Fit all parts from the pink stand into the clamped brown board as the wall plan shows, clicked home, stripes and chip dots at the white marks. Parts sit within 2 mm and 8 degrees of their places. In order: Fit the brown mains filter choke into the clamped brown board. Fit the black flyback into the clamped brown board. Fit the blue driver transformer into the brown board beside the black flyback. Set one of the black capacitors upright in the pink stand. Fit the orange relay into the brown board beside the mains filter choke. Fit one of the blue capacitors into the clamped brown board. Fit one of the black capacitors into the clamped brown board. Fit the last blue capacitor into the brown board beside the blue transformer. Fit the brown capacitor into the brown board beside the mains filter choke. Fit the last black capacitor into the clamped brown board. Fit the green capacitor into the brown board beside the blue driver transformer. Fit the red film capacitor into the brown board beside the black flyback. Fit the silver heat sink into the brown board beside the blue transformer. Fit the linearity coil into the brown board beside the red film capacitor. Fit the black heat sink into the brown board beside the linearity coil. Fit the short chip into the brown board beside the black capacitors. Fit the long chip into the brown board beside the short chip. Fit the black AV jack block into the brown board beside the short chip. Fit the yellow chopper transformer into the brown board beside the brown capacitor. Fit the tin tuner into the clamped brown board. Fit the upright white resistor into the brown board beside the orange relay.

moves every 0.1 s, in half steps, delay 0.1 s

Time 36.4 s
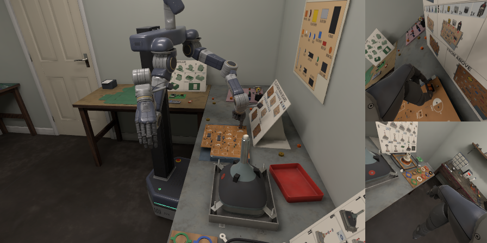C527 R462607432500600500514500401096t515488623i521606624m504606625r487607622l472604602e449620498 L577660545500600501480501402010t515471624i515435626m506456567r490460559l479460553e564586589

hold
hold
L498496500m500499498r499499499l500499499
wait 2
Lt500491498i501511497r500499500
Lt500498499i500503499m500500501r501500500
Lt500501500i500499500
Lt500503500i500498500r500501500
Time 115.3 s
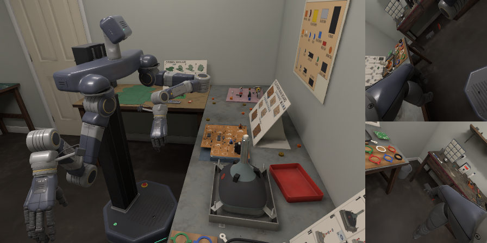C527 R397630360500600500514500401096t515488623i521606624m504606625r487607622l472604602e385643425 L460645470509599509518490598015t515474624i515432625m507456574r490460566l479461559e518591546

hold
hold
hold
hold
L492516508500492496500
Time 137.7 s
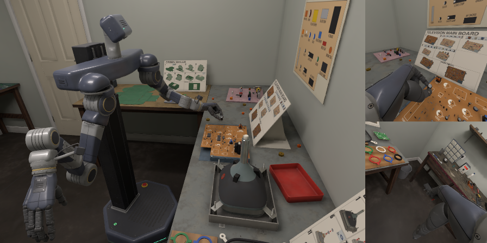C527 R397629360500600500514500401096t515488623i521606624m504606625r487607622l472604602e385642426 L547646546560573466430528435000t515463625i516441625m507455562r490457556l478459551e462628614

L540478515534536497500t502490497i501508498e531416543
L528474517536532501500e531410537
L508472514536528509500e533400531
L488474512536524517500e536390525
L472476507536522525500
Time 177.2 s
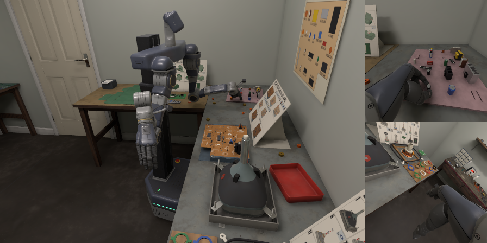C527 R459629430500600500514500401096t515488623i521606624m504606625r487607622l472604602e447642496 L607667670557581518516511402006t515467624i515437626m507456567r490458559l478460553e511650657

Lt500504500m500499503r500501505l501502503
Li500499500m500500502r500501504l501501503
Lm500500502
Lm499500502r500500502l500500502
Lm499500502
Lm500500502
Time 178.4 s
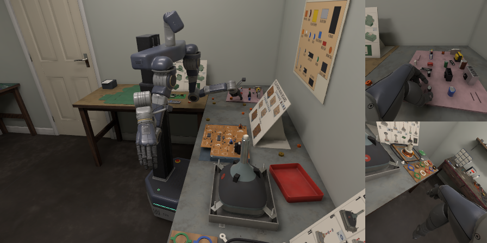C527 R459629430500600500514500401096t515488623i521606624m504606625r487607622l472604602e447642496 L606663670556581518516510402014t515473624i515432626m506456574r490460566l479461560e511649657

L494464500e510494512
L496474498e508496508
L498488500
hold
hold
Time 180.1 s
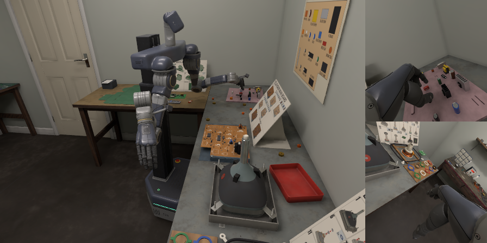C527 R459629430500600500514500401096t515488623i521606624m504606625r487607622l472604602e447642496 L614645678542586527470542414016t514475624i515431626m506456574r490460566l479461560e518638676

L526464508524538524500
L528464502522538524500
L528462498520538524500
L530460493520540524500e523440538
L532458487518540524500e525436536
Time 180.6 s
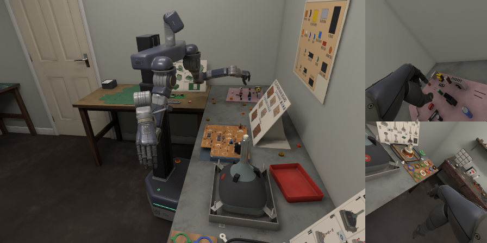C527 R459629430500600500514500401096t515488623i521606624m504606625r487607622l472604602e447642496 L621635679532589533433546442016t514475624i515431626m506456574r490460566l479461560e523625688

L532460477514542524500e532438527
L533460465512542524500e534438523
L531460451510544522500e540442513
L531460437506546520500e542444507
L525464422500546518500e542452501
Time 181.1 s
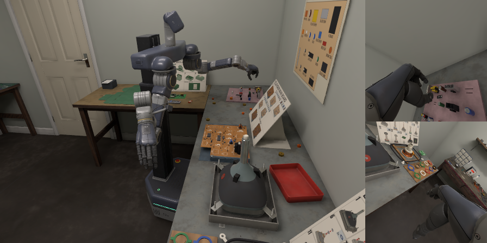C527 R459629430500600500514500401096t515488623i521606624m504606625r487607622l472604602e447642496 L631625669525591532407532481016t514475624i515431626m506456574r490460566l479461560e532607695

L518472414498546516500e540460495
L506484414496548516500
L493494420494548514500
L479506440494548514500
L467514463496548516500
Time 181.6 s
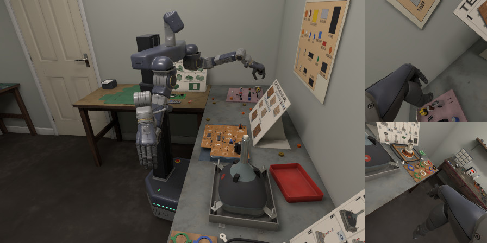C527 R459629430500600500514500401096t515488623i521606624m504606625r487607622l472604602e447642496 L633620645522596520404517524016t514475624i515431626m506456574r490460566l479461560e542598694

L458522485498548516500
L454528501500548516500e466506513
L450530513502548516500
L448532521502548516500
L448534527502548516500
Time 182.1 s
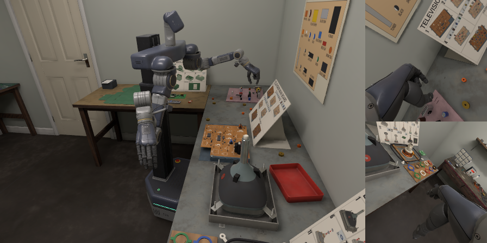C527 R459629430500600500514500401096t515488623i521606624m504606625r487607622l472604602e447642496 L621627643514598511424503565016t514475624i515431626m506456574r490460566l479461560e534599697

L447536533502548516500
L445538537500550516500
L445538541500550514500e480510504
L445540547500550514500e484506504
L445544551500550514500e488506502
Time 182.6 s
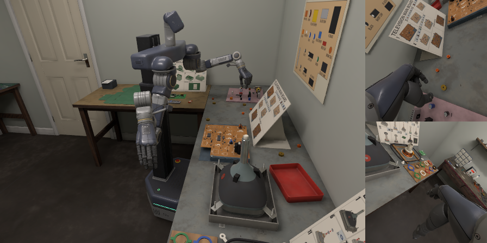C527 R459629430500600500514500401096t515488623i521606624m504606625r487607622l472604602e447642496 L606638653505600508461495592016t514475624i515431626m506456574r490460566l479461560e527604698

L447546553498548512500
L449548557498548510500
L453554561496550508500
L459558563494550506500
L471554557494542500500e506504496
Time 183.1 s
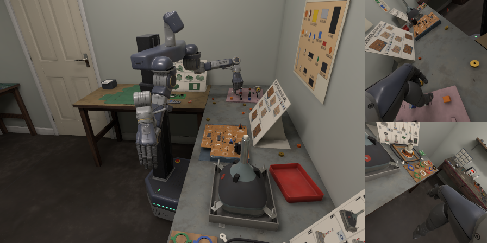C527 R459629430500600500514500401096t515488623i521606624m504606625r487607622l472604602e447642495 L592652668498600503508497600016t514475624i515431626m506456574r490460566l479461560e524607697

L483548546494530496500e506500498
L492542526498516498500
L498534508
L500526500
L498520498
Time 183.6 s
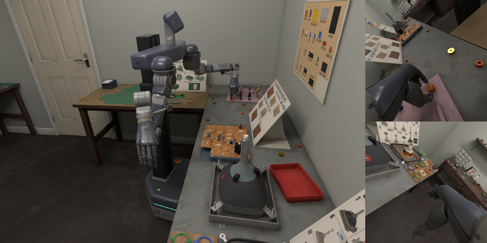C527 R459629430500600500514500401096t515488623i521606624m504606625r487607622l472604602e447642496 L589664676500600500527500596016t514475624i515431626m506456574r490460566l479461560e525609696

L498514500500500498500
L498510502
hold
hold
hold
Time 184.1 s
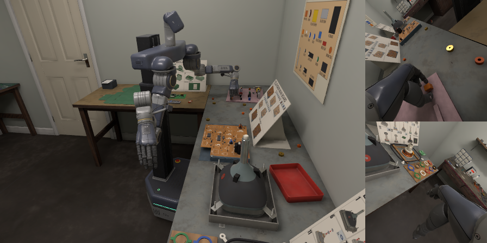C527 R459629430500600500514500401096t515488623i521606624m504606625r487607622l472604602e447642496 L589667676500600500527500596016t514475624i515431626m506456574r490460566l479461560e525611695

L498498498t500495500i500506500
hold
Lt500495500i500506500
Lt501496500i501507500
Lt501496500i501506500
Lt500496500i501507500
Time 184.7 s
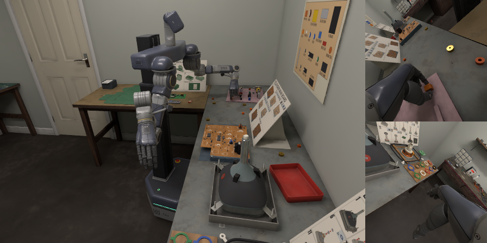C527 R459629430500600500514500401096t515488623i521606624m504606625r487607622l472604602e447642496 L589667676500600500527500596007t515469624i515439626m506456574r490460566l479461560e525611695

Lt500498499i500505498
Lt501491497i502511496m500500498r500500498l500500498
Lt502485495i503517493m500500497r500500497
Lt502482494i503517493m500500497l501500497
L500494500i503518493m500500497r500500497
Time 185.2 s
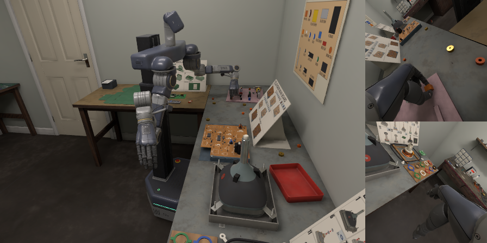C527 R459629430500600500514500401096t515488623i521606624m504606625r487607622l472604602e447642496 L589667676500600500527500596004t515468624i516442626m506456573r490460564l478461558e525611695

L500488500m500500497r500500497l501499498
L498478502m500500497r500500497l501500498
L498472502m500500497r500500497l500500498
L498466500
L498466500m500500497r500499497l500500498
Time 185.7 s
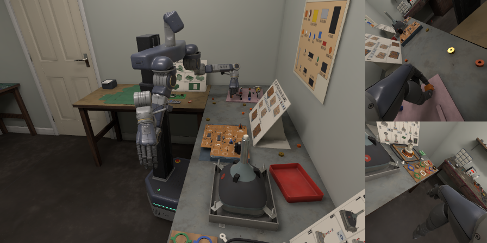C527 R459629430500600500514500401096t515488623i521606624m504606625r487607622l472604602e447642496 L589663676500600500527500596004t515467624i517442626m506456568r490460560l479460555e525610696

L498478500
Lm500500497l500499498
L498498500m500500497r499499499
hold
hold
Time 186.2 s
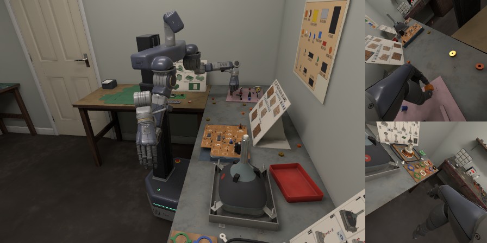C527 R459629430500600500514500401096t515488623i521606624m504606625r487607622l472604602e447642496 L589658676500600500527500596004t515467624i517442626m506456564r490459557l479459552e525608697

L494490480500508500500m500499500r500499499l500499499e502492502
L489482458500514500500e504492502
L485480434500522500500e508500498
L479484416500528500500e516506494
L478488404500532500500e522502492
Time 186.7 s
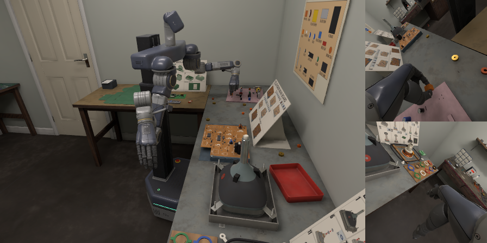C527 R459629430500600500514500401096t515488623i521606624m504606625r487607622l472604602e447642496 L587655667500600500537500593004t515467624i517442626m506455563r490458556l478458551e526607697

L476492400500534500500e530484497
L476494398500534502500t503483494r500499500e540484493
L476494398498532500500e548496483
L476494398498532500500e552504475
L476496400498534500500e561506467
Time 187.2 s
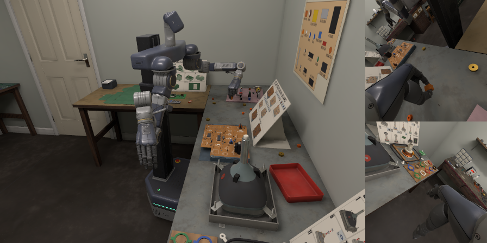C527 R459629430500600500514500401096t515488623i521606624m504606625r487607622l472604602e447642496 L581653640500600501564499577004t515467624i517442626m506455563r490457556l478458551e536606694

L476498400498534500500e567504459
L476498400500534500500
L476498400500534500500
L478500398498532500500e573502431
L478500398498532500500e571498423
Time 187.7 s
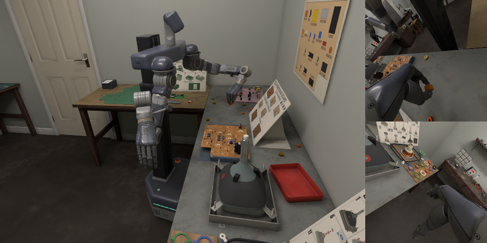C527 R459629430500600500514500401096t515488623i521606624m504606625r487607622l472604602e447642496 L575653611500600501585500552004t516467624i517442626m506455563r490457556l478458551e554607681

L476500400498534500500e568498413
L476502400498534500500e562498405
L478502400500534500500t504484495e556494397
L478504400500534498500e548492389
L476506402498534498500e536492387
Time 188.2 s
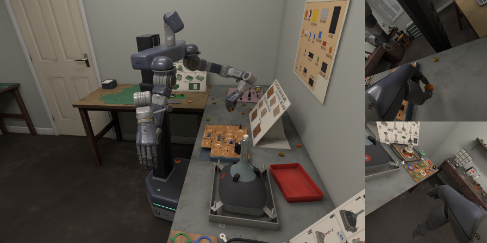C527 R459629430500600500514500401096t515488623i521606624m504606625r487607622l472604602e447642496 L569653582500600501598500522004t516467624i517442626m506455563r490457556l478458551e573606656

L476506404498532500500e524492384
L478506408498530500500e514490386
L481508424498526500500e506490400
L485508440498520498500
L489510456498516498500
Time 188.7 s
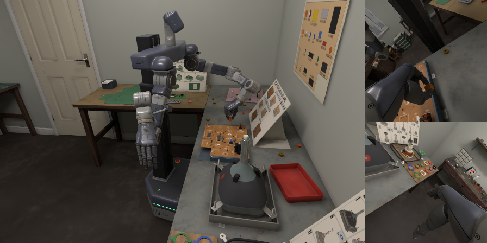C527 R459630430500600500514500401096t515488623i521606624m504606625r487607622l472604602e447642496 L563655556500600500600500492004t517468624i517442626m506455563r490457556l478458551e579603625

L493510470498512500500
L494510482500506500500
L496512490500504500500
L498512496
L498508502498500498500
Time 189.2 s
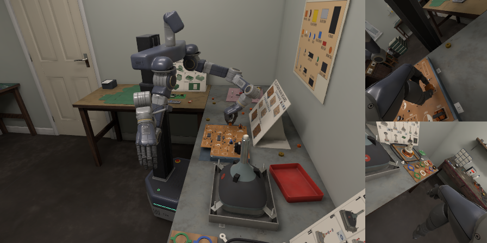C527 R459630430500600500514500401096t515488623i521606624m504606625r487607622l472604602e447642496 L561658548500600500598500482004t517468624i517442626m506455563r490457556l478458551e577603614

L498504504
Lt501483494
L500500502
hold
hold
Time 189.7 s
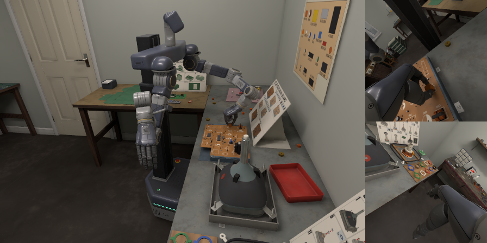C527 R459630430500600500514500401096t515488623i521606624m504606625r487607622l472604602e447642496 L561660548501600500598499482004t517467624i517442626m506455563r490457556l478458551e577604614

hold
L500498502500502502500
L500498502500504502500
L498500502500504500500
L498502502
L500504502
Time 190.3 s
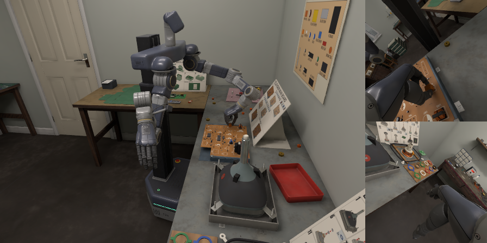C527 R459630430500600500514500401096t515488623i521606624m504606625r487607622l472604602e447642496 L561660548500600500598500480004t516467624i517442626m506455563r490457556l478458551e577604613

L500504502
L500506502
L500506502
hold
hold
